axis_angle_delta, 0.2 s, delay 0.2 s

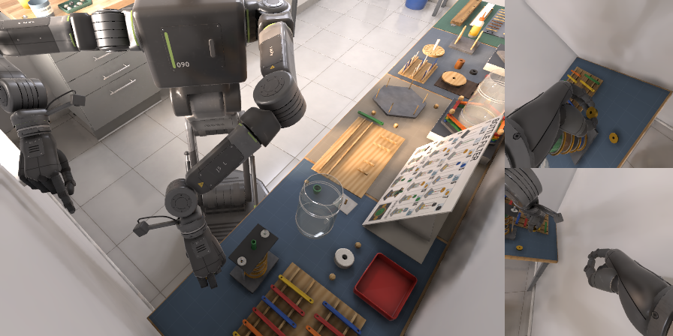R 439 -301 309, 17 4 -98, 96 21 18, 0, tips 32 78 95, 29 110 122, 6 40 64, -10 37 59, -22 37 54. L 598 -13 133, -1 1 -100, -94 -35 0, 19, tips 15 -29 124, 23 -64 125, 6 -62 125, -10 -43 57, -22 -41 52. Base. Camera 865 92 893, -61 4 -79, 9 100 -2

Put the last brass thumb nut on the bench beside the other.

right position: 0.1 -0.4 0.2; rotation: -1.00 0.01 -0.07 0.3; thumb: 0.0 0.0 0.0; index: 0.0 0.0 0.0; middle: 0.0 0.0 0.1; ring: 0.0 0.0 0.0; little: 0.0 0.0 0.1
left position: 1.6 -2.8 -7.9; rotation: -0.03 -0.01 -1.00 17.1; gripper: 0.4; thumb: 0.1 -0.8 -0.2; index: -0.1 0.4 -0.1; middle: 0.0 0.4 -0.2; ring: 0.0 0.0 -0.1; little: 0.0 -0.1 -0.1
base: 0.0 0.0 0.0
